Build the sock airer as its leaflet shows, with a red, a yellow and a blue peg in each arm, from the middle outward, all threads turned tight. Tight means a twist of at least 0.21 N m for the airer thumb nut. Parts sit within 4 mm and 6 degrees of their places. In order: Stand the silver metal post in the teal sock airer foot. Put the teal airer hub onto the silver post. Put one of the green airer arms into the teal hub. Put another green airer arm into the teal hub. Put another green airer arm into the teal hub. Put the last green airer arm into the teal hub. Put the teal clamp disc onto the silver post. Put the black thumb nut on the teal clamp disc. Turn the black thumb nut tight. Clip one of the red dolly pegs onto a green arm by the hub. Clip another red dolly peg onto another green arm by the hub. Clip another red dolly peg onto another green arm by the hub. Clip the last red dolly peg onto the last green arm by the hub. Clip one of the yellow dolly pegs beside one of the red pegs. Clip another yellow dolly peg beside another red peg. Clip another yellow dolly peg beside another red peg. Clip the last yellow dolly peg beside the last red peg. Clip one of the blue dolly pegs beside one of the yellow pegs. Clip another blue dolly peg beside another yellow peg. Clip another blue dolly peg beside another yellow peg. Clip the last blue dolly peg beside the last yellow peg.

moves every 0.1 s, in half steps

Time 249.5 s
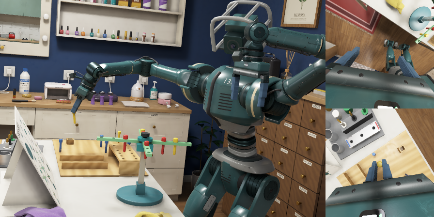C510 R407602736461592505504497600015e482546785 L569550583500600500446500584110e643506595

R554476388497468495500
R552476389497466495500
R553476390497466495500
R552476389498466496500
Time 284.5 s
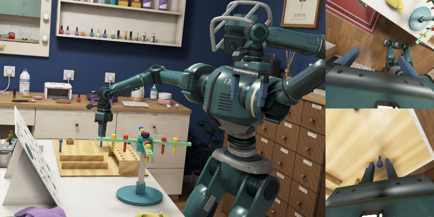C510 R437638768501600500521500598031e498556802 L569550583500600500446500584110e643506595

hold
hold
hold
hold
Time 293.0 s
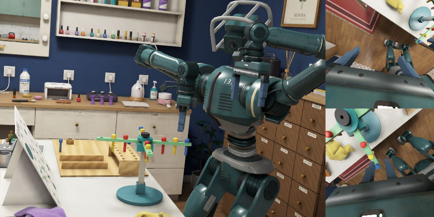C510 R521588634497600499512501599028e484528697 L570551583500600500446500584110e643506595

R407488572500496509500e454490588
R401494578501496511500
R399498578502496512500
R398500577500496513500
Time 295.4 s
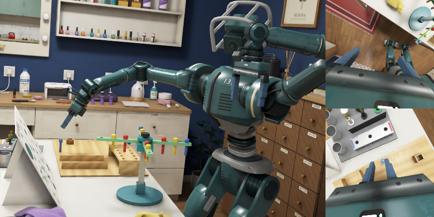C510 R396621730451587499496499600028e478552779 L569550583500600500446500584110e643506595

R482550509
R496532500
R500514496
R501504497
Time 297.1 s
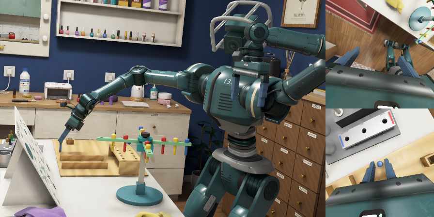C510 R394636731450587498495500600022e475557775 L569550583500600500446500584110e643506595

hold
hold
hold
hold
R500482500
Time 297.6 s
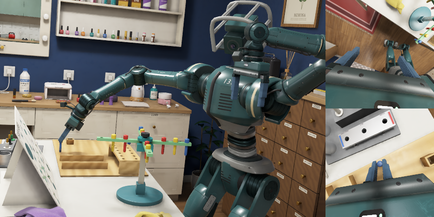C510 R394636731450587498495500600015e475557775 L569550583500600500446500584110e643506595

R502460499
R505434493500498500500
R512416480500496500500
R524410456501490497500
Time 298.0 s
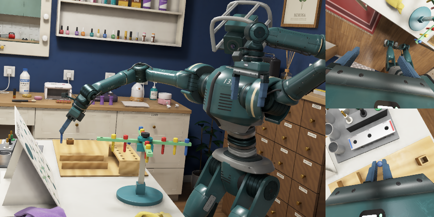C510 R395622729450587497494500600015e477553778 L569550583500600500446500584110e643506595

R534414432501486497500
R544424411501482497500
R551438400502478495500e488470473
R555452394500476496500e482472462
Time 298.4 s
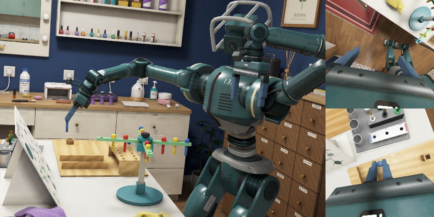C510 R405606711453588491480499598015e476547775 L569551583500600500446500584110e643506595

R556460391501476497500e482476457
R556464389501476497500e481478451
R557466390499476498500e482476444
R556464389499476498500
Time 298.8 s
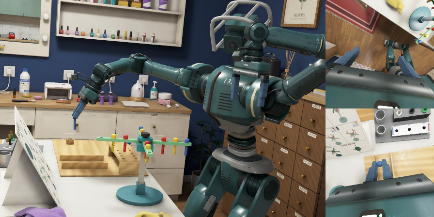C510 R417597687457589483462499593015e472541765 L569551583500600500446500584110e643506595

R556464389499474498500
R558464388499474498500
R557464390498476501500
R556464389498476501500
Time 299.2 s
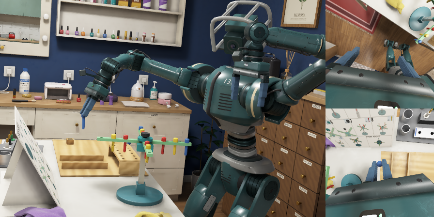C510 R430589662462589475446500584015e469537749 L569550583500600500446500584110e643506595

R556464389498476501500
R558464388496474502500e504478418
R557464390497474504500e511476417
R555468394497476504500
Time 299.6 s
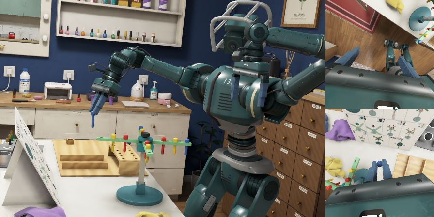C510 R443581638466588467430500572015e470532731 L569550583500600500446500584110e643506595

R551476400496480502500
R544488416496482502500
R533498437497486504500
R519510463496492502500
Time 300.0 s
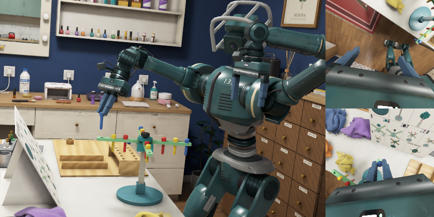C510 R452578621469587462422500563015e473532716 L569551583500600500446500584110e643506595

R509516482498496501500
R502512495
hold
hold
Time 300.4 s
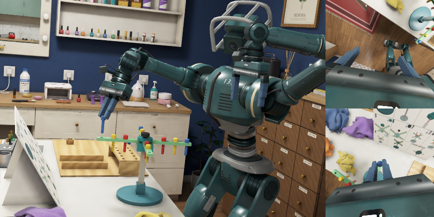C510 R454580617470586460420500560015e473533714 L569550583500600500446500584110e643506595

hold
hold
R497504499
R497508499
R499512498
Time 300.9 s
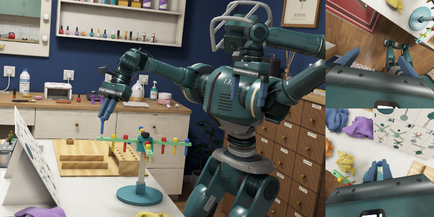C510 R454581617469586460420500561015e473534714 L569550583500600500446500584110e643506595

R498512496
R499512498
R497512499
R498510501
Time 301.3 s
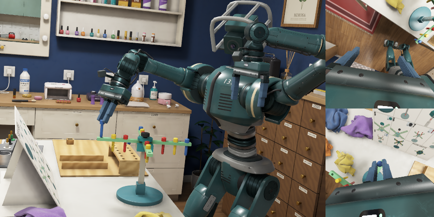C510 R453584616470586460420500561015e473535714 L569550583500600500446500584110e643506595

R500510500
R500512500
R500512500
R500510500
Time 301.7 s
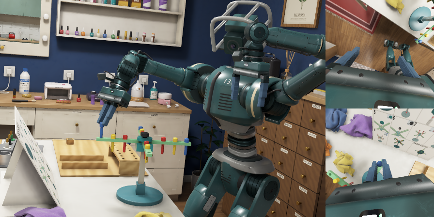C510 R453586616469586460420500560015e473536714 L569550583500600500446500584110e643506595

R500510500
R500512500
R500512500
R500512500
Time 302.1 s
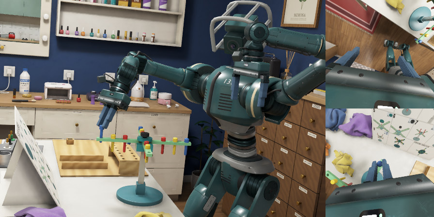C510 R453589616470586460420500561015e473537714 L569550583500600500446500584110e643506595

R500512500
R500512500
R500510500
R500510500
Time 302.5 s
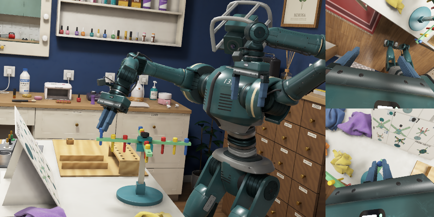C510 R454591616469586460420500561015e472538714 L569550583500600500446500584110e643506595

R500512500
R500512500
R500512500
R500510500
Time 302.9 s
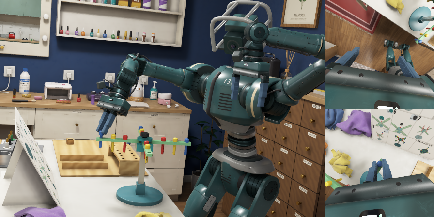C510 R454594616470586460420500560015e472539713 L569550583500600500446500584110e643506595

R499510498
R499510498
R500510500
hold
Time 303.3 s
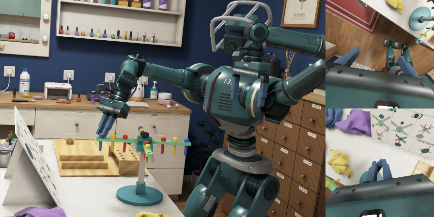C510 R454596616469586460420500560015e472541713 L569550583500600500446500584110e643506595

hold
hold
R500500500500500500513
hold
hold
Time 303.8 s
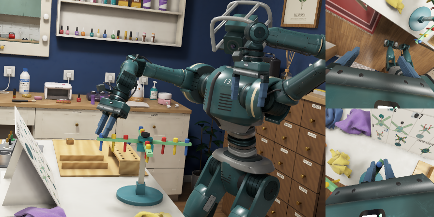C510 R454596616470586460420500560023e472541713 L569550583500600500446500584110e643506595

hold
hold
hold
hold
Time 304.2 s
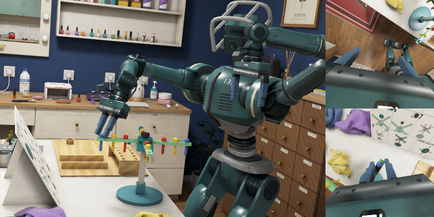C510 R453596616470586460420500560028e472541713 L569550583500600500446500584110e643506595

R500486500
R499470503500500500503
R501464511500506496500
R504470525500514491500
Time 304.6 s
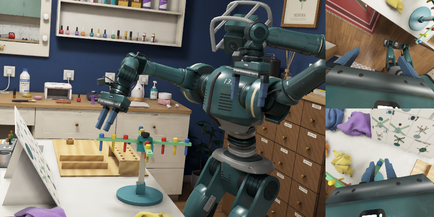C510 R454590618470587461422502563028e472538714 L569550583500600500446500584110e643506595

R506480554501526486500
R510490578504538478503
R513504597504550473500e490484566
R515514610506558472500e491488573
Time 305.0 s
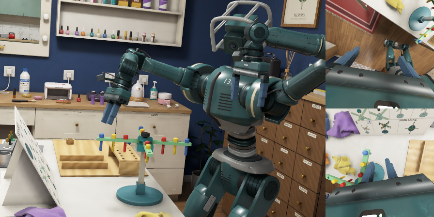C510 R456589636474592472447511584031e470535725 L569550583500600500446500584110e643506595

R515520614507562471500e493494572
R515522614508562473500
R515524614508562477500
R516526616510564481500
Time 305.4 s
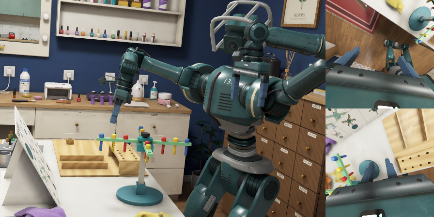C510 R459594661482597487494512599031e469534741 L569551583500600500446500584110e643506595

R514526617514566484500
R514526617515566485500
R516526616514566488500e513504568
R516524616515564490500
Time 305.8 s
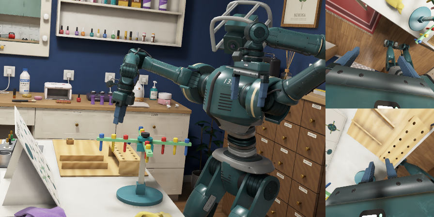C510 R462598683488599502537502593031e471536757 L569551583500600500446500584110e643506595

R515522614517564493500
R515524614519566497500
R514524617520566499500
R513522615521564500500
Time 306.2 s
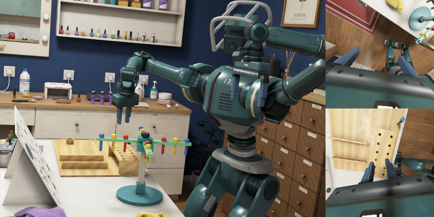C510 R465604712497598521580490559031e475540773 L569550583500600500446500584110e643506595

R515522614522562504500
R517524613524562507500
R516528616526564511500
R515534614524562512500
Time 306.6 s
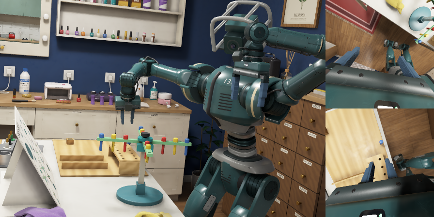C510 R468608734504593535597489519031e483546787 L569550583500600500446500584110e643506595

R513546606524554512500
R511556594523546513500
R508562566517534511500
R506558537511520508500
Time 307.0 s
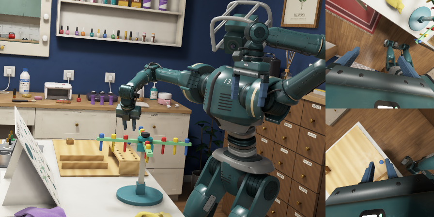C510 R471621754510587548598499481031e491553796 L569550583500600500446500584110e643506595

R502546517506508503500
R500530504
R500514500500500500500
hold
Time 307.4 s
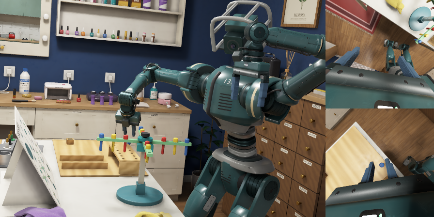C510 R471627756511586549598500479031e490554795 L569550583500600500446500584110e643506595

hold
R501512497
R502524495500502500500
R503530496
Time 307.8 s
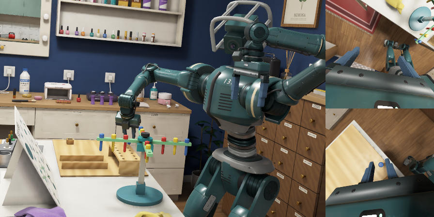C510 R472631755511586549598500478031e489554794 L569550583500600500446500584110e643506595

R501530497
R499526498
R500520500
R500510500
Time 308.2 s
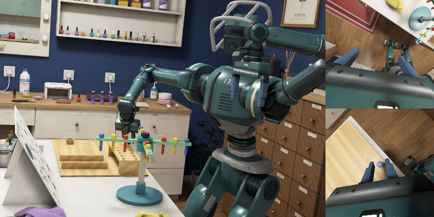C510 R472636755511586549598500478031e487555792 L569550583500600500446500584110e643506595

hold
hold
R500500500500500500469
hold
hold
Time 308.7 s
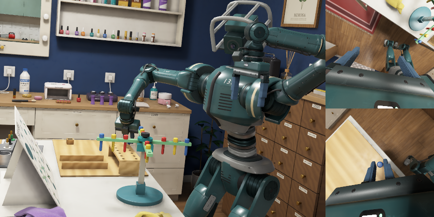C510 R472636755511586549598500478017e487555792 L569550583500600500446500584110e643506595

hold
hold
hold
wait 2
R500484500
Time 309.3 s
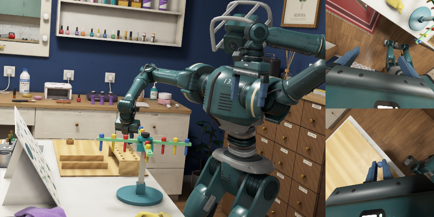C510 R472635755511586549598500478015e487555792 L569550583500600500446500584110e643506595

R501462497
R503436489497496499500
R503418476495488496500
R506410452490478490500
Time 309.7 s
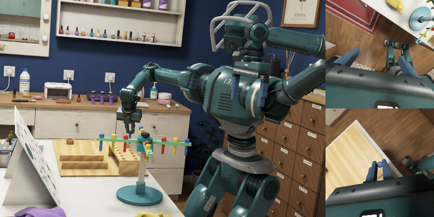C510 R472621751510588547599497485015e490554795 L569550583500600500446500584110e643506595

R511408426484468486500
R515418408481458485500
R515428399481452485500
R516436394478450484500
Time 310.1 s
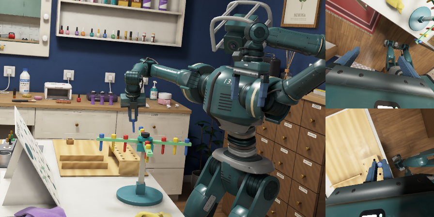C510 R475605733506592538598488513015e483548787 L569550583500600500446500584110e643506595

R516442390478448484500
R517448382477444487500e461458426
R517452382477444492500e467458420
R518452380478442493500e470462418
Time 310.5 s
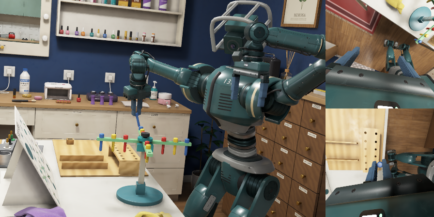C510 R479591705502597523579485559015e475539770 L569550583500600500446500584110e643506595

R518454380478440493500e475472418
R518458380478440496500e482474415
R518460380479440500500e486476414
R517462378480440501500e492478412
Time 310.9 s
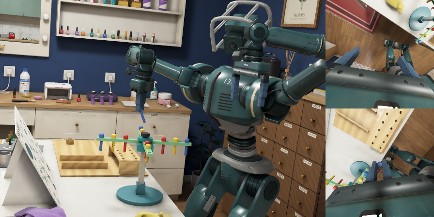C510 R483582679497600507544495590015e470532751 L569550583500600500446500584110e643506595

R516464376480438504500
R516468376480438506500
R518470375482438509500
R517470373481438512500
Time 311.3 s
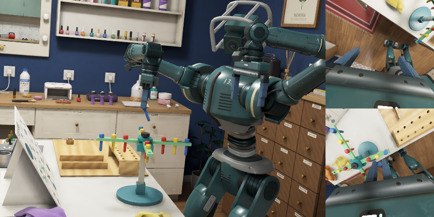C510 R488574651493599492497508600015e471530731 L569550583500600500446500584110e643506595

R515472374482438514500e519490413
R516476376484440517500e526490416
R516476372483438520500e529498414
R518478371483438523500e535500416
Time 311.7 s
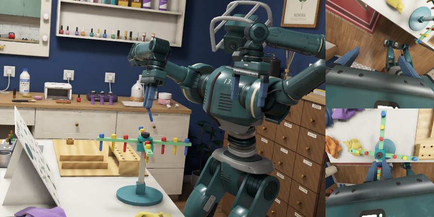C510 R492569624489596476451516586015e476528711 L569550583500600500446500584110e643506595

R516484372485440526500
R516492372485440528500
R514500373486442530500
R512516390488450529500
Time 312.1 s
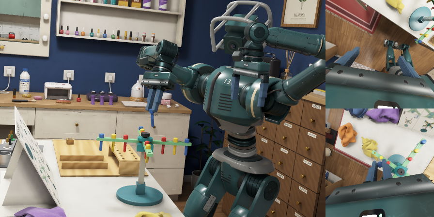C510 R496568597484590461417509555015e487530693 L569551583500600500446500584110e643506595

R510532408491458525500
R506546434494470519500
R502552461495484512500
R498546483
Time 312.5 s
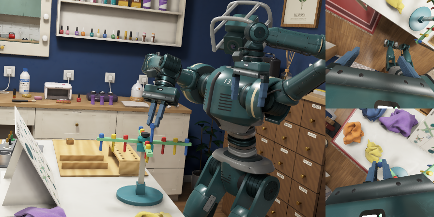C510 R498576585482587454407501537015e493536684 L569551583500600500446500584110e643506595

R498532496498498501500
R498518501
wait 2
R500500500
hold
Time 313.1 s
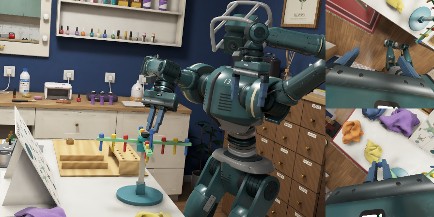C510 R497581584482587453407501537015e492538684 L569550583500600500446500584110e643506595

R499504498
R499510498
R499512498
R499510498
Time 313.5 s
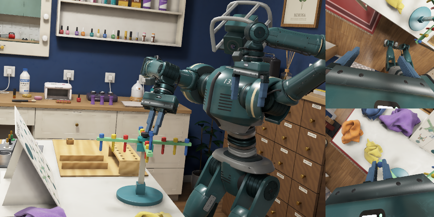C510 R497583584482587453407501537015e492539683 L569550583500600500446500584110e643506595

R499510498
R500512500
R500512500
R500510500
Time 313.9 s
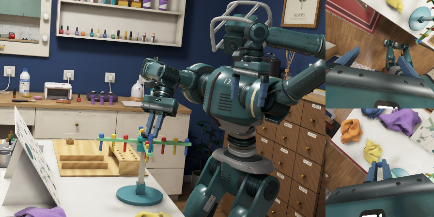C510 R497585584482586453407500537015e492540683 L569550583500600500446500584110e643506595

R500510500
R500512500
R500512500
R500512500
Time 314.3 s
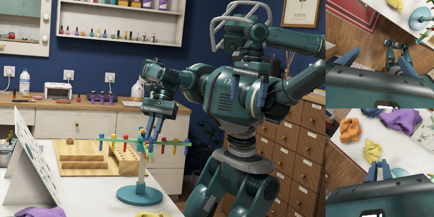C510 R497588584482586453407501537015e492541683 L569550583500600500446500584110e643506595

R500512500
R500510500
R500510500
R500510500
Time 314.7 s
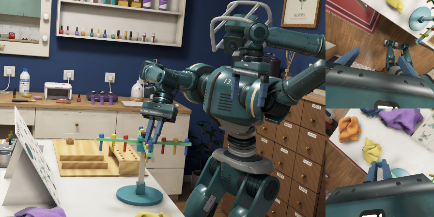C510 R497590584482587453407501537015e491542683 L569550583500600500446500584110e643506595

R500512500
R500512500
R500512500
R500512500
